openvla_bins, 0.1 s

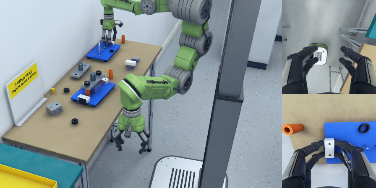R -192 -321 2061, -2 82 57, -33 53 -78, 25, tips 18 -20 146, 18 20 146, -18 20 146, -18 -20 146. L -35 187 1218, -2 82 57, -99 -11 13, 60, tips 18 38 147, 18 -38 147, -18 -38 147, -18 38 147. Base. Camera 1836, 2 -82 -57

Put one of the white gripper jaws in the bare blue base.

128 128 128 128 128 128 56 128 126 128 128 130 128 128 130 128 128 127 128 128 128 128 128 128 128 122 128 128 128 128 128 128 128 128 128 128 128 128 128 128 128
